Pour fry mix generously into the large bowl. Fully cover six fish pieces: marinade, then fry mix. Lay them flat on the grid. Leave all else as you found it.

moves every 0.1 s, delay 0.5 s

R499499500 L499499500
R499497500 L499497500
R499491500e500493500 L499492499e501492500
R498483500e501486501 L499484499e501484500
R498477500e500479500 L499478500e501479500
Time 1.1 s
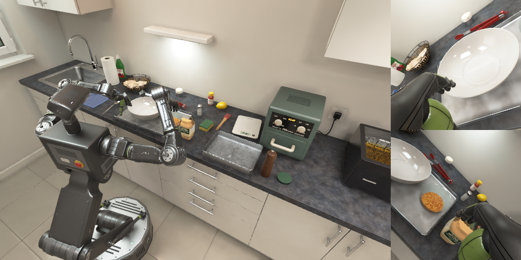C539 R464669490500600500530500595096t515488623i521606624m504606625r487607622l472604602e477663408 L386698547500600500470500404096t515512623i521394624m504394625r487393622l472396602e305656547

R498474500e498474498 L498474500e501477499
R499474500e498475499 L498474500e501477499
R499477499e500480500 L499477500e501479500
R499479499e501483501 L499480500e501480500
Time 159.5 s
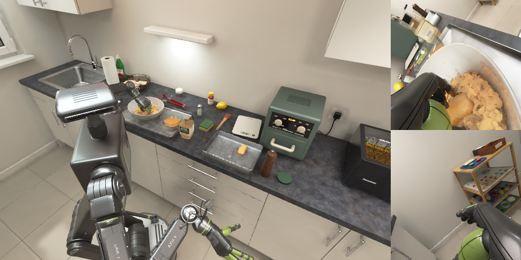C539 R544699333589542515517500401096t515488623i521606624m504606626r487607621l473601604e450694294 L413722570512598517421499561037t514489624i514419626m506456574r490460566l479461560e346659523

Lt502495499
Lt503489498i502514497m500500498r500499498l500499498
Lt503485497i502519496m500500497r500500497l500500497
Lt503483497i502518496m500500497
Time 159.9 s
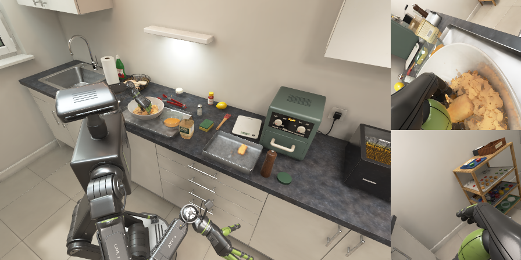C539 R544699333589542515517500401096t515488623i521606624m504606626r487607621l473601604e450694294 L413721570513598517421500561026t513483625i514427626m506456574r490460566l479461560e346659523

Li502515496m500500497r500500497l501500497
L501501500m500500497r500500497
L501493500m500500497l501499498
L501483500501500500500m500500497r500500497l500500498
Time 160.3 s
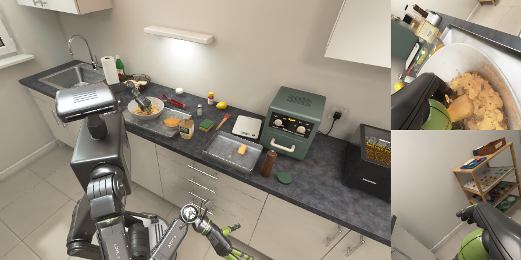C539 R544699333589542515517500401096t515488623i521606624m504606626r487607621l473601604e450694294 L413721570513598517421500561022t513481625i515432626m507456573r490460565l479461559e346659523

L504476505505500496500t502487497i501510497m500500497l500500498
L509475512511500491500t502491499i501506499m500500497r500499497l500500498
L515480521519500486500t501493499i501505499l500499499
L519490528523499483500r499498499
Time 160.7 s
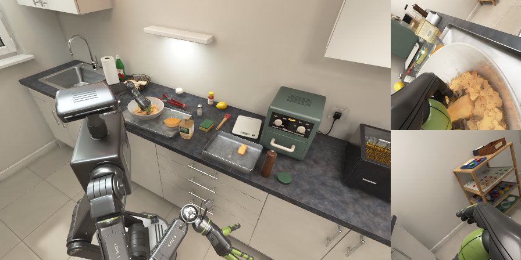C539 R544699333589542515517500401096t515488623i521606624m504606626r487607621l473601604e450694294 L413721570512598517421500561017t513479625i515437625m507456569r490460561l479461555e346659523

L516507524516499488500t501491498i501507498r499499500
L510521514507500495500t501490498i501509498m500500501
L500520498498500502500t501488498i501510497m500499500r500499500
L491513485491500506500t501490499i501509498m500499499r500499499l500499499
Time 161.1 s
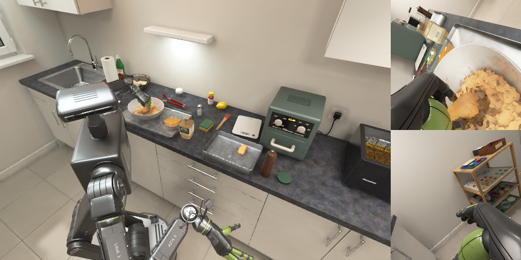C539 R544699333589542515517500401096t515488623i521606624m504606626r487607621l473601604e450694294 L416712575522593529421500561018t515479625i515436626m507456566r491460558l479460553e344659521

L486508479486500510500t501491499i501508498
L486504479484501512500m500500501r500500501l500500501
L489493482485501512500
L494483486487500509500
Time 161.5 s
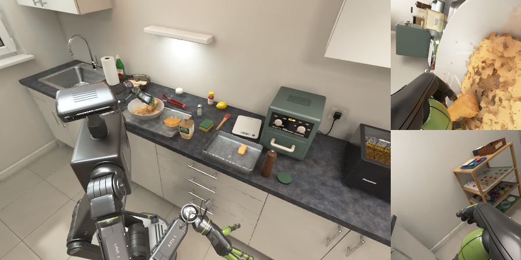C539 R544699333589542515517500401096t515488623i521606624m504606626r487607621l473601604e450694294 L422716584534583545420500560018t515479625i515435626m507456565r490458558l479459553e345667520

L507479484488500501500
L520481481489500493500
L528491479490501489500
L529504479491501488500
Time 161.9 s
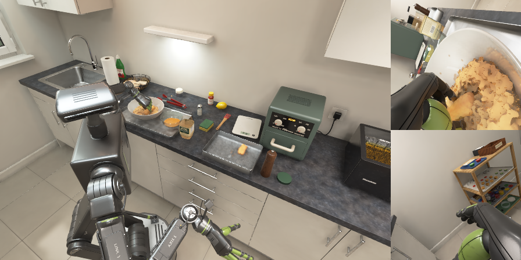C539 R544699333589542515517500401096t515488623i521606624m504606626r487607621l473601604e450694294 L415719575520594527421500561019t515479625i515435626m507455565r490458558l478459553e345663521

L518516487495500494500
L504521497500500501500
L492517506505500507500
L484510512508500511500
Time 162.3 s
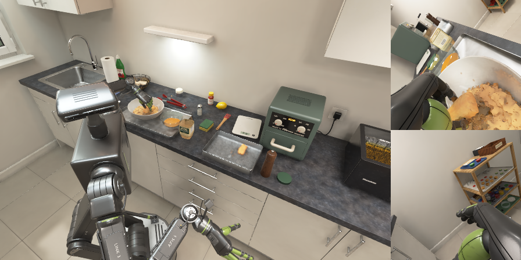C539 R544699333589542515517500401096t515488623i521606624m504606626r487607621l473601604e450694294 L418712568520597512420509560019t515479625i515435626m507456566r490458559l478459554e346660523

L480504515509499511500t500490498i501509498
L479500515507500509500t501491498i501508498
L484486511504500505500
L489472508502500503500
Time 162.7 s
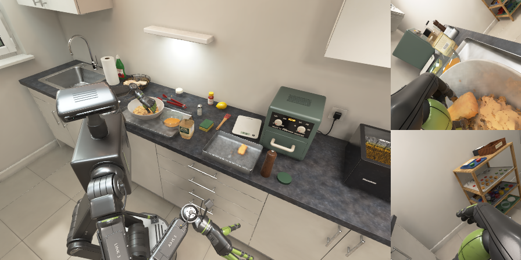C539 R544699333589542515517500401096t515488623i521606624m504606626r487607621l473601604e450694294 L425719563527596505422519560019t515479625i515435626m507456566r490458559l478459554e348663524

L483474512504500506500
L475483518508500510500
L470496521509500512500t501489499i502510498
L471507521509500512500t501488498i502511497m500500499r500500499l500500499
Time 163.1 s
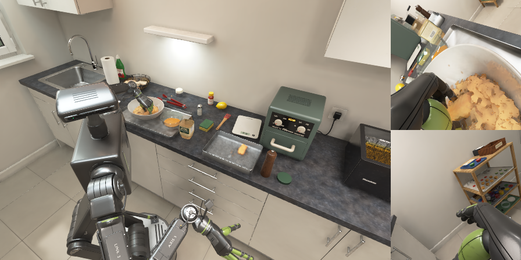C539 R544699333589542515517500401096t515488623i521606624m504606626r487607621l473601604e450694294 L417721569514598515420502561018t514479625i515435626m507456566r490458559l478459554e347659524

L483517513t501487498i502512497m500500498r500499498l500499498
L497523503500500500500t501485497i501513496
L511518493496500494500t501484497i501514496r500499498
L518510487493500491500t501489498i501509497m500499499
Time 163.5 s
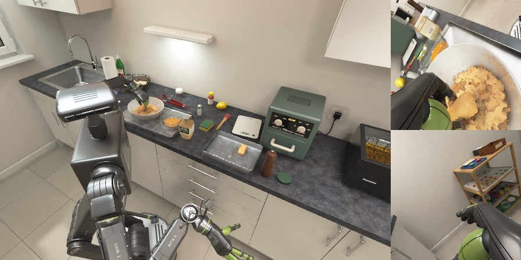C539 R544699333589542515517500401096t515488623i521606624m504606626r487607621l473601604e450694294 L408711576505597522421490560019t515479624i515435626m507456566r490458559l478459554e346655523

L521506484492500489500t502488498i502510497l500500499
L522502483492500489500t502489498
L521495484495500493500t501492499i501506499l501500500
L518487487497500498500m500501502r500501501l501501501
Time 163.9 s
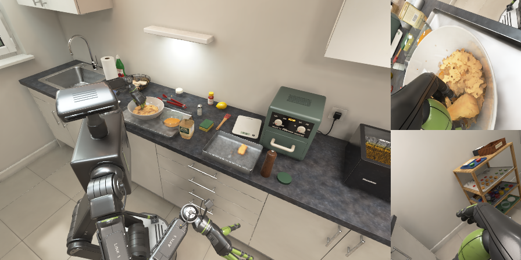C539 R544699333589542515517500401096t515488623i521606624m504606626r487607621l473601604e450694294 L400718582496596529422478559016t514478625i516437626m507456564r490457557l478458552e347655524

L511477493494500504500r500501502l501501502
L505469499488500508500i501508498m499501502
L502469503484500511500t501490498m499500502r500500502
L502474505483501512500t501489498i501510497
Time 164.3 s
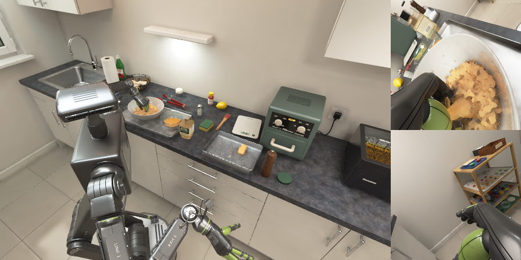C539 R544699333589542515517500401096t515488623i521606624m504606626r487607621l473601604e450694294 L410721575511598517420498560017t514478625i516437625m507455563r490457556l478458551e347659524

L505482507489501509500t501488498i501511497m500499500r499500500
L507490506t502487498i502512497m500500498r499500498l500499499
L498499495t502485497i502513496r500499498
L489504484t502484497i502514496m500500498r500499498
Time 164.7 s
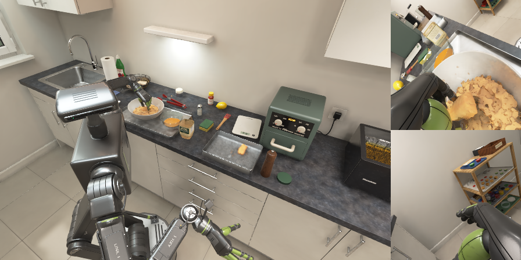C539 R544699333589542515517500401096t515488623i521606624m504606626r487607621l473601604e450694294 L413711572504600505420500560018t514479625i515436626m506456565r490458558l479459553e351656527

L493498490l500500499
L502489503
L506491506r500500499
L504497502
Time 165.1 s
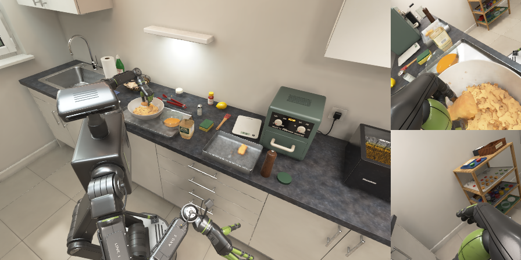C539 R544699333589543515517500401096t515488623i521606624m504606626r487607621l473601604e450694294 L415705575493599492421500561017t514478625i516437626m506455565r490458558l478459552e362653534

Lt502486497i502511497
Lt502487497i502510497
Lt501488498i501509498
Lt501489498
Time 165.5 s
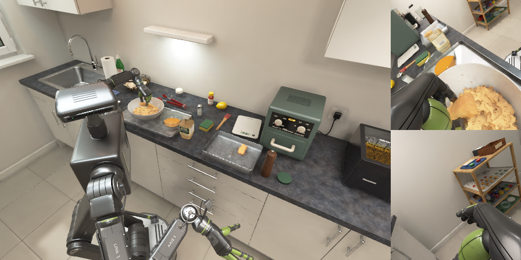C539 R544699333589542515517500401096t515488623i521606624m504606626r487607621l473601604e450694294 L413703573494599492421500561015t514477625i515439625m506455563r490457557l478458551e359653533

Li501509498
Lt501489498i501509497m500500501r500500501l501500501
Lt501491499i501508498m500500502r500501502l501501502
Li501507498m500501503r500501503
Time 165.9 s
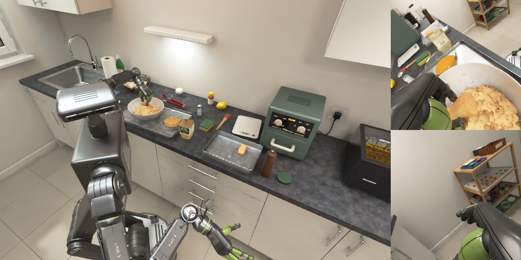C539 R544699333589542515517500401096t515488623i521606624m504606626r487607621l473601604e450694294 L413703573493599492421500561016t514477625i516438626m506455563r490457556l478459551e360653533

Lt501492499m500501504r500501503l500501503
L501493498500499500500i501506499
L503479497t502492499m500500503r500501502l500500502
L504465495501499499500m500500503r500501502l501500502
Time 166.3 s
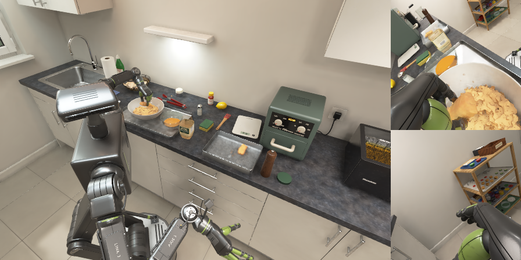C539 R544699333589542515517500401096t515488623i521606624m504606626r487607621l473601604e450694294 L413703573493599492421500561017t514478625i515437626m506455564r490457557l478459551e360653533

L506454493i501507498r500501502
L508449491501499500500t501492499m500500502r500500502l501501502
L514450487502498500500m500500502r500500502
L523459479502498499500
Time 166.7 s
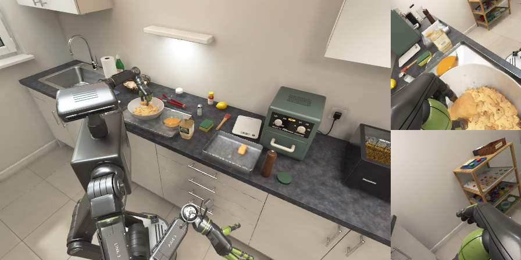C539 R544699333589542515517500401096t515488623i521606624m504606626r487607621l473601604e450694294 L413702573493599492420500560018t514479625i515436626m506457567r490458560l478460554e360653533

L537477468502497499500t501490498i501508498
L548491459502497499500t501489498i501509498m500500499r500500499l500500499
L552497456502497498500t501488498i501510498m500500498r500500498
L553499456502497498500t501487498i501512497m500500497r500500497l500499498
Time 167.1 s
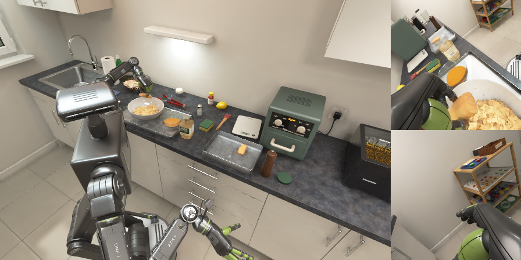C539 R544699333589542515517500401096t515488623i521606624m504606626r487607621l473601604e450694294 L417681570495600494419499559019t514480625i515435626m506457570r490459562l479460557e360651533

L552499456502497498500m500500497r500500497l500499498
L552499456502497498500t501488498i501510497m500500497l500499498
L551500456502497498500t501490498i501508498m500499498r500499498
L551499456502497498500t501491498i501507498m500499500r500499500
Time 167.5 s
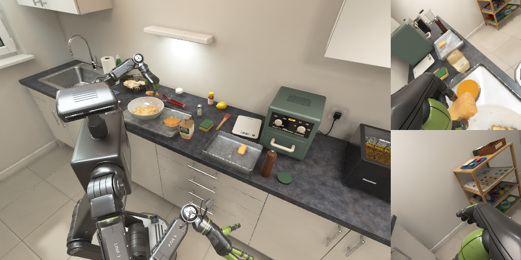C539 R544699333589542515517500401096t515488623i521606624m504606626r487607621l473601604e450694294 L434673556496600498417498555018t515479625i515436626m506457571r490459563l479461557e361650534

L551499456502497498500t501492499i501506499m500500501l501500501
L551499457502497498500m500500502r500500502
L551499457503496498500t501489498i501509498
Re500500500 L551499456503496498500t501489498e560501503
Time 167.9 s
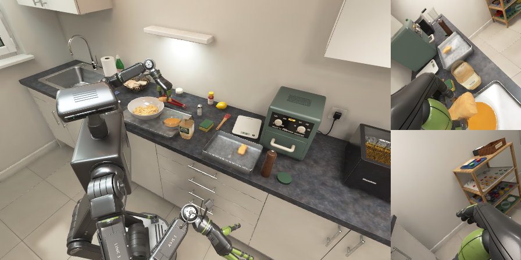C539 R544699333589542515517500401096t515488623i521606624m504606626r487607621l473601604e450694294 L457673537499600502414498552016t514478625i515437626m507457567r490459560l478460554e369650538

L551498456502497498500t501490499i501508498
L550498457502497498500t501492499i501507498
L550500457503497498500m500500501r500500501l500501501
L550499457503497498500t501492499i501506499m500500502
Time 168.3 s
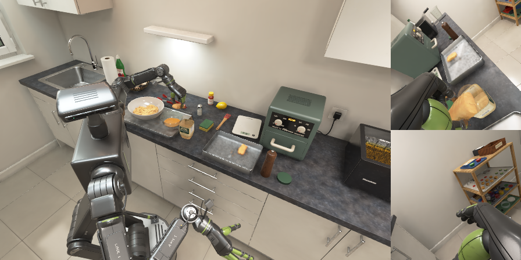C539 R544699333589543515517500401096t515488623i521606624m504606626r487607621l473601604e450694294 L480673518501600505412498548019t514479625i515435627m507456568r490459561l479460555e389652543

L550499457503497498500r500500502l500501502
L550499457503497498500m500500502e557492468
L550499456503497498500e551491465
L550498457502497497500
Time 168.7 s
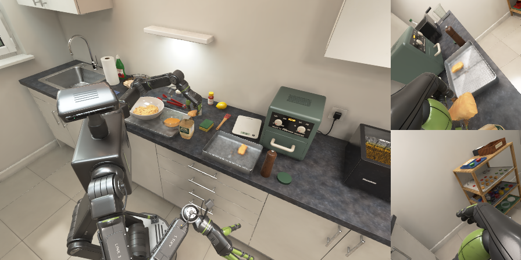C539 R544699333589543515517500401096t515488623i521606624m504606626r487607621l473601604e450694294 L503673498502600509410498543018t514479625i515436626m507456569r490459561l479460555e417653542

L550499458502497497500m499500501r500501501
L549502459503497498500t501493499l500500501
L546508461503497498500
L538518469502498498500m500500501
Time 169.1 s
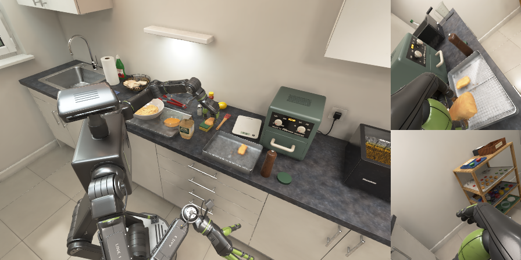C539 R544699333589543515517500401096t515488623i521606624m504606626r487607621l473601604e450694294 L526673479504599514408498539019t514479625i515435627m507456571r490459563l479461557e444651530

L522533483
L509545495e503520495
L503549501
L501548501
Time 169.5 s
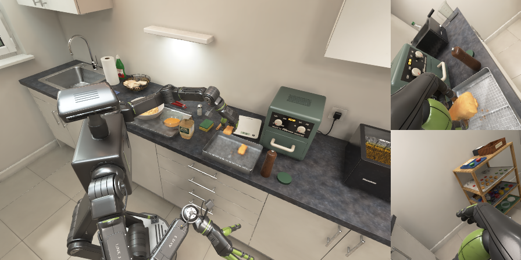C539 R544699333589543515517500401096t515488623i521606624m504606626r487607621l473601604e450694293 L548674460505598518406499535019t514480625i515435627m506456572r491460564l479461558e464647509

L501548499
L501545498
L501539499500499499500
L500530500r500500501
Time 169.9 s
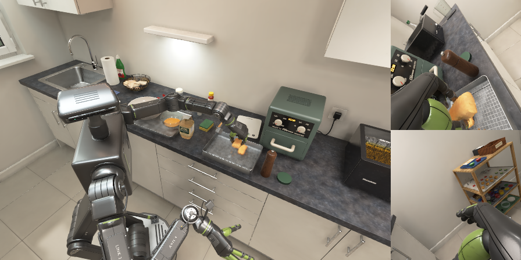C539 R544699333589543515517500401096t515488623i521606624m504606626r487607621l473601604e450694293 L557690453506598520406499534019t514480625i515435627m506456573r491460564l479461558e471652498

L499522501
L499514501
hold
L499500500
